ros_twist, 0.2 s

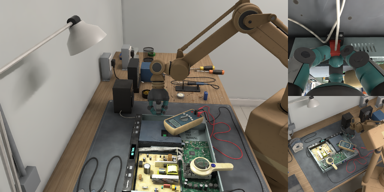R 472 438 839, -30 23 -93, -92 -32 22, 3, tips 0 -19 118, 13 8 121, -1 1 111. Camera -169 1083 1471, 65 -56 -51, -65 -76 0

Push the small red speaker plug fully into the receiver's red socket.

twist: {linear: {x: 0.003, y: -0.001, z: 0.060}, angular: {x: 0.00, y: 0.00, z: 0.00}}
gripper: {position: 0.000}
thumb: {thumb_x: 0.000, thumb_y: 0.000, thumb_z: 0.000}
index: {index_x: 0.000, index_y: 0.000, index_z: 0.000}
middle: {middle_x: 0.000, middle_y: 0.000, middle_z: 0.000}
